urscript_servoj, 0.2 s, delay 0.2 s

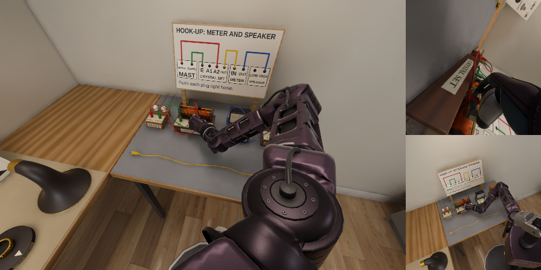R joints 72 76 -121 108 -40 -60 56, 489 -424 66, 59 -77 -25, 80 59 5, 0, tips 13 30 89, 15 48 91, 5 38 52, -9 36 47, -19 35 43. Torso joints 643. Base. Head -46 49. Camera 103 -57 559, 46 -47 -75, -72 -70 0
servoj([1.2524, 1.3232, -2.1040, 1.8863, -0.6941, -1.0558, 0.9716])
rq_move(255)
set_thumb([0.013, 0.030, 0.089])
set_index([0.015, 0.048, 0.091])
set_middle([0.005, 0.038, 0.052])
set_ring([-0.009, 0.036, 0.047])
set_little([-0.019, 0.035, 0.043])
set_torso([0.643])
set_base([0.000, 0.000, 0.0000])
set_head([-0.7993, 0.8504])

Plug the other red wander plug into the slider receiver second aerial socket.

servoj([1.2155, 1.2994, -2.1091, 1.8471, -0.7353, -1.0748, 1.0314])
set_thumb([0.018, 0.050, 0.077])
set_index([0.020, 0.029, 0.078])
set_ring([-0.009, 0.037, 0.047])
set_little([-0.018, 0.035, 0.043])
set_base([0.000, 0.000, 0.0002])
